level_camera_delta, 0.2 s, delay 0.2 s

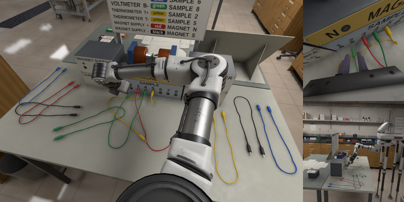R -134 533 536, 21 86 46, 92 -1 -40, 22. Base. Head 12 49. Camera 595, 0 75 66, 100 0 0

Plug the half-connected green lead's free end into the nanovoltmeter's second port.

R500522507500500500500 E501499
